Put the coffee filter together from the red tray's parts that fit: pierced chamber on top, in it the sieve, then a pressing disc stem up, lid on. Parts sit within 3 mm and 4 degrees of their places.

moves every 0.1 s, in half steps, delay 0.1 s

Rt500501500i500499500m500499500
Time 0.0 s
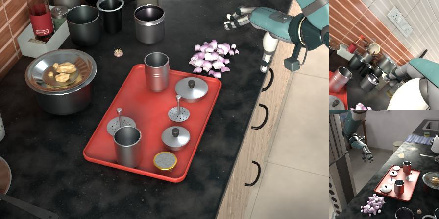C545 R539685481467588533444453568096t515488623i521606624m504606625e533589494

R487504506498498498500t500510501i500490501m500489500
R468510515495494493500t500509502i500493502m500495500
R443520526490490487500t500507501i500494501m500496500
R420528536485486482500t500504501m500499500
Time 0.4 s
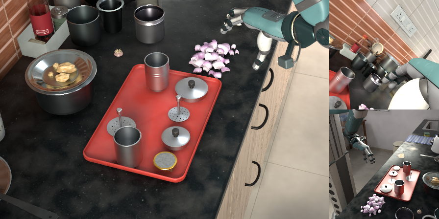C545 R535687483468590530440457568088t515496625i521598626m504599625e532586493

R405532540483486478500t500513501i500491501m500495500
R399532543481486479500t500500499i500499499m500496500
R397532543481488479500t500506500i500497500
R397532543482488476500t500496499i500504499
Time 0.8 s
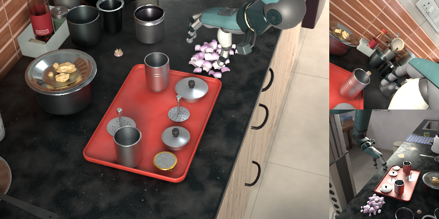C545 R516694491480597516429474565076t515503625i521592626m504596625e526569488

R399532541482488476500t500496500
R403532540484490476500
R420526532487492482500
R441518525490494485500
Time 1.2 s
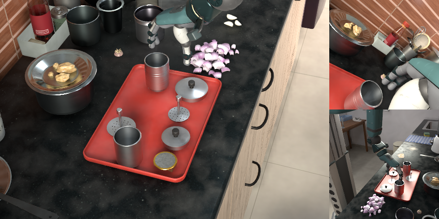C545 R495701499495600504421494561081t515499625i521595626m504595625e523562483

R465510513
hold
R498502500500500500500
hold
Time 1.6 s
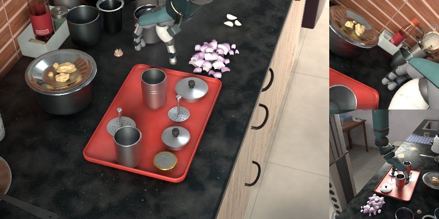C545 R490703501500600500420500560082t515498625i521596626m504595625e522563482

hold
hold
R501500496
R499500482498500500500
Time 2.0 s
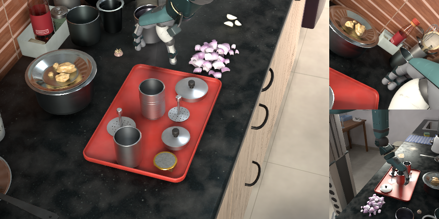C545 R490703501500600500420500560082t515498625i521596626m504595625e522563482

R497500466496500503500
R494500446495498505500
R492500428493498505500
R493498422493496505500
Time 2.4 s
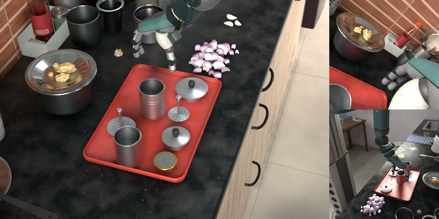C545 R489703493498600497419500559082t515498625i521596626m504595625e520563479

R492498426493496505500
R493500440493498505500
R494502458
R497500478
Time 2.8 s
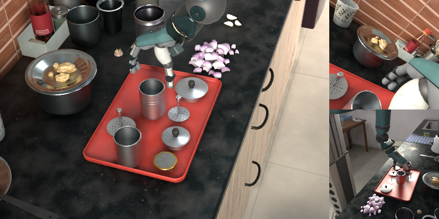C545 R488703479494600492418500558082t515498625i521596626m504595625e516563471

hold
R500500498500500500500
hold
R500502498t500503500i500496500m500495500
R500512500
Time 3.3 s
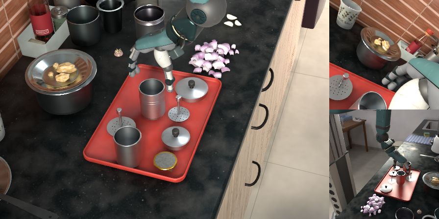C545 R487703478494599491418500557082t515498625i521595626m504595625e515563470

R500526500i500496500m500495500
R500538500t500502500i500496500m500495500
R500542500t500502500i500496500m500495500
R500536500t500502500i500496500m500495500
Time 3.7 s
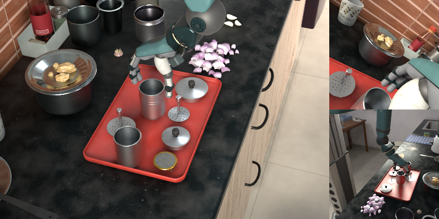C545 R487709478494599491418500557072t515502625i521590625m504588625e514567470

R500528500t500502500i500495500m500495500
R500516500t500502500m500495500
Rt500502500i500495500m500495500
Rt500502500i500495500m500495500
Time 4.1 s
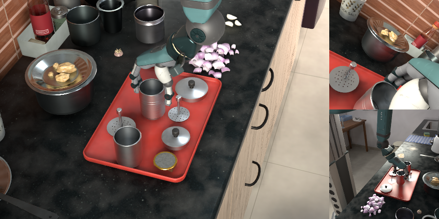C545 R487714478494599491418500557064t515504625i521584625m504582625e514574470

Rt500502500i500495500m500495500
Rt500502500i500495500m500495500
Rt500502500i500495500m500495500
Rt500503500i500495500m500495500
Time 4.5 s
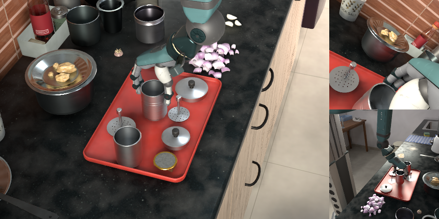C545 R487714478494599491418500557056t515506625i521578626m504577626e514574470

Rt500498500i500495500m500500499
Rt500502500i500498500m500499500
Rt500508500i500496499m500497499
Rt501515499i500493498m500495499
Rt501515499
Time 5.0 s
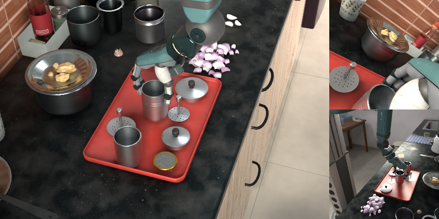C545 R487714478494599491418500557054t515506625i521575626m504575625e514574470

R500500500t501516499i500491499m500494499
Rt500515499m500493499
R500498500i499490499
R500480500
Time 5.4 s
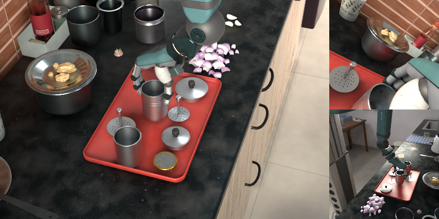C545 R487714478494599491418500557052t516508625i521575625m504574625e514574470

R500460498
R497434490500498500500
R491418477500494500500
R482420456500488500500
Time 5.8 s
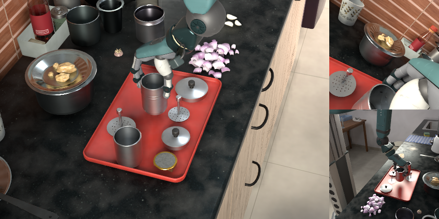C545 R487706477494599491418500557052t515507625i521574626m504574626e514566469

R477434435500482500500
R470456417500478498500
R465476408500476498500
R464492406500476500500
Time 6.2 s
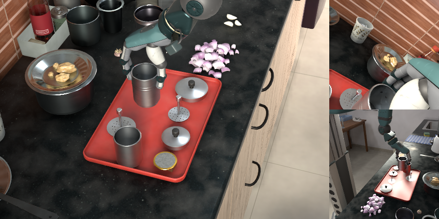C545 R483692465495599491412500547052t515507625i521574626m504574626e513552460

R467498412500476500500
R476500429500482500500
R483498450498488500500
R490498473
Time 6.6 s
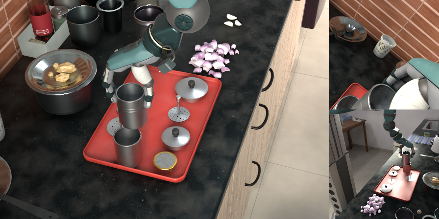C545 R477691448497600491405500532052t515507625i521574626m504574626e509551447

hold
hold
hold
R495512495500498500500
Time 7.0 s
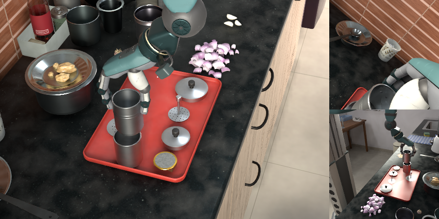C545 R475691445497599490405500530052t515507625i521574626m504574626e509551445

R491524491
R491526493500498500500
R493522497
R498520500
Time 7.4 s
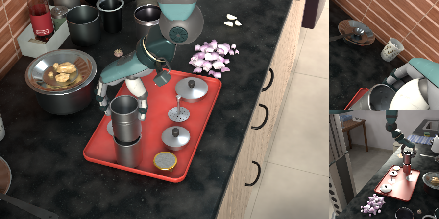C545 R474695444497599490404500529052t515507625i521574626m504574626e508555444

R500518500
hold
R500504500
hold
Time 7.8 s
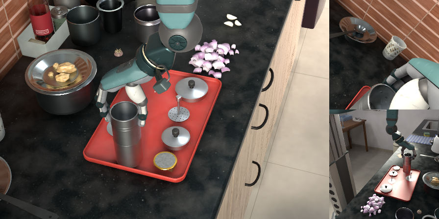C545 R474698444497599490404500529052t515507625i521574626m504574626e507558444

hold
R500500500t500512500i500493499m500495499
R500498500t500504500i500498500m500498500
Rt500499500i500501500m500501500
R500496500t500497500i500503500m500503500
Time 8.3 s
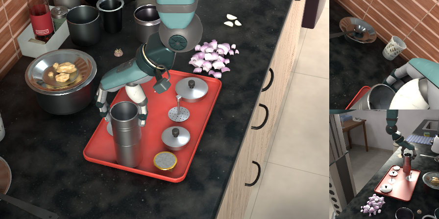C545 R474698444497599490404500529053t515506625i521575626m504574626e507558444

R500486500t500495500i500505500m500505500
R500470500t500484499i500522499m500522499
R500454500t500483498i500526499m500530499
R500448500t500488498
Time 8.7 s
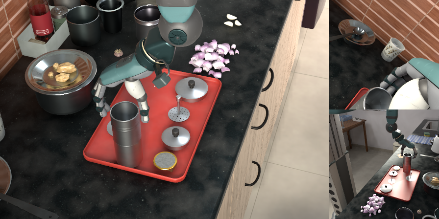C545 R474694444497599490404500529079t515495625i521590626m504589626e508555444

R502454500t500496499
R502468500i500504499
R500484500
hold
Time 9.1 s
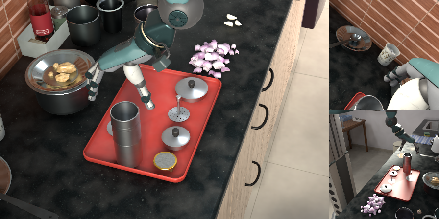C545 R474686444497599490404500529096t515487623i521605624m504606625e510546443

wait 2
Ri499500500m500493501
Ri497500500m500467495
Ri496500500m501444473
Ri496500500m502449456
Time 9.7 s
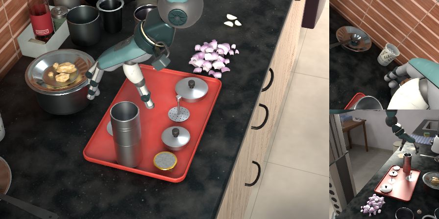C545 R474686444497599490404500529096t515487623i520606624m504594625e511546443

Rm499473461
Ri498502499
Ri498501500m501498493
Rm501499494
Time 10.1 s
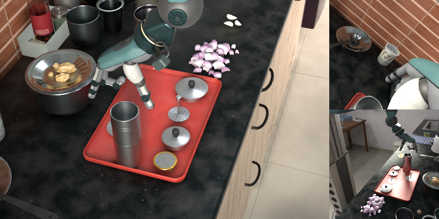C545 R474686444497599490404500529072t515487623i516605624m505544580e511546443

R500496500t500506502i499490502
R500478500t500512502i500488502
R502460500t500511501i500488500m500500499
R512454498495508505500t500511499
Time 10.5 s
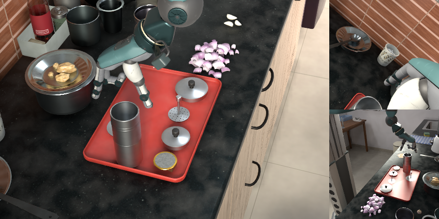C545 R474684444497599490404500529061t515493625i516594627m506543574e511544443

R525464494487518508500t500509495
R535488493483524510500t500510489i500494488
R537508493480526513500t500504493i500496492
R539520490480526515500t500502494i500497492
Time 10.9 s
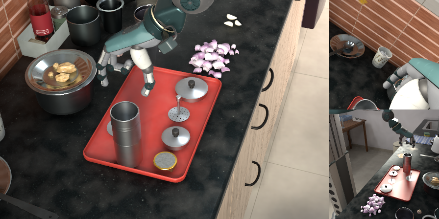C545 R478677443491598483408498539042t516508620i515587623m506543574e514539443

R539524490480526515500t500503498i500500501
R541526490478526513500t500507497i500495500m500500498
R541526492478526513500t498501499i500499498m500501500
R539530492478524513500t500498499m500500501
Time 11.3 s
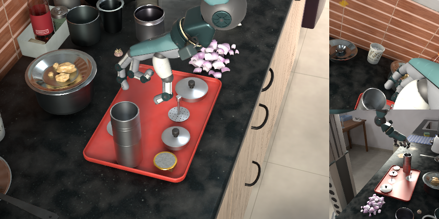C545 R485681440477593472417496556035t516513614i515583618m506543574e510547444

R539538492480522513500m500500501
R531560493482518513500
R523584495487514510500
R512600496493506505500
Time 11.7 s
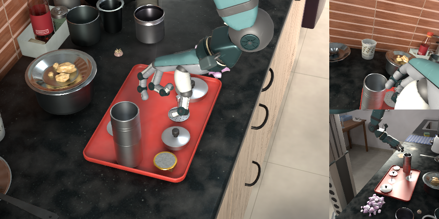C545 R493689438464586463427498569037t516511613i516583615m506544574e506563445

R504604499
R502600502500500500500
R502592502
R500572502
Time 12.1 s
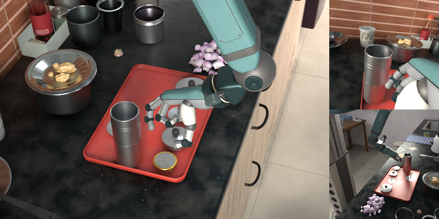C545 R494710438461583462429499571037t516511613i516583615m506544574e506586445

R500550502
R501524504
hold
R502500502
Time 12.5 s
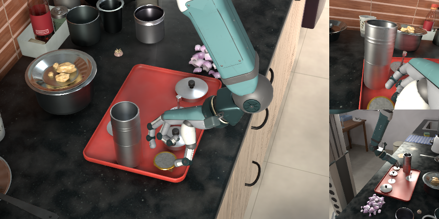C545 R494722438461584462429499571037t516511613i516583615m506544574e508597444

hold
R500502500
R500512498
R500524498
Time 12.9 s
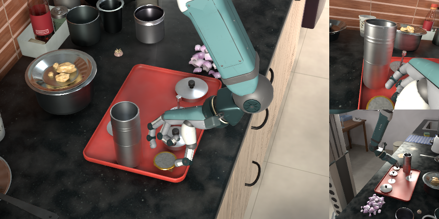C545 R494722438461584462429499571037t516511613i516583615m506544574e508597444

R502526498
R502524500
R500514500
hold
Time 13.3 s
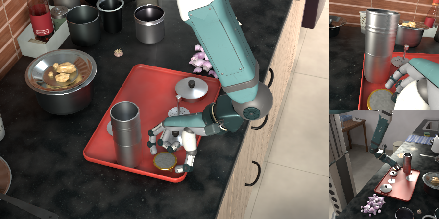C545 R494727437461583461429499571037t516511613i516583615m506544574e510601444

hold
Rt500504495i500495493
Rt500505494
Rt500505495i500496495
Rt501503497i501496498
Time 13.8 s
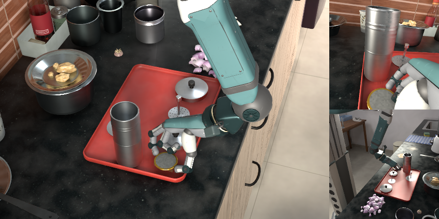C545 R494727437461584461429499571032t516514609i516578609m506544574e510602444

Rt501504499i501496500
Rt501505499i500499500
Rt500502499i500499499
Rt499504499i500496499m500500497
hold
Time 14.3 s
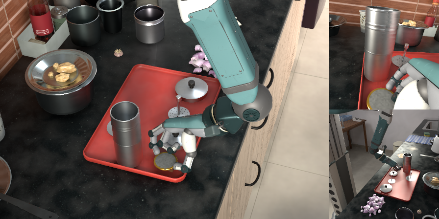C545 R494727437461584462429499571027t517518607i516577608m506544574e510602444

Rt500503499m500500497
Rm500500497
Rm500500497
Rm500500497
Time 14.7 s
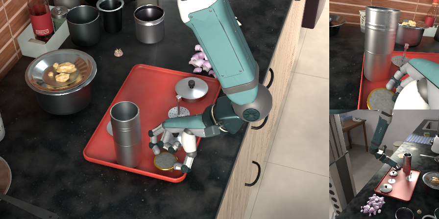C545 R494727437461584462429499571027t516518607i516577608m506544570e510602444

R500498500
R500482500m500500497
R500458500
R500432500
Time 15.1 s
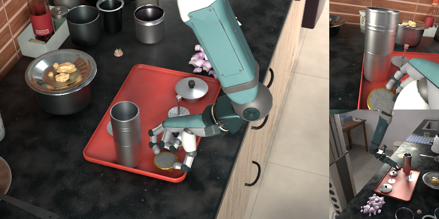C545 R494726437461584462429499571027t517518607i516577608m506544567e509601444

R500412498i501495498m500501498
R498400498
R498396498
R496396499
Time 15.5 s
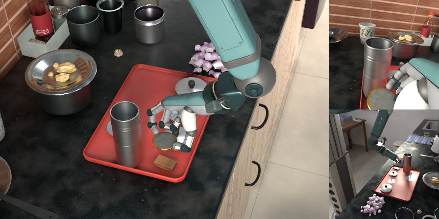C545 R494709438461584462429499571028t517518607i516577608m506545564e506585445

R490400501
R467414507
R441436514500502500500
R424474521
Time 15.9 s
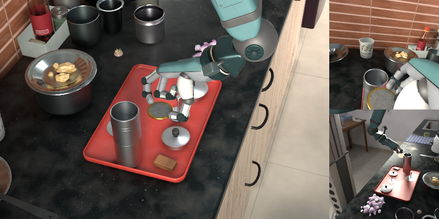C545 R491689438461584462429499571028t517518607i516577608m506545564e506564445

R422508521500502500500
R442526516
R467528511
R487518506
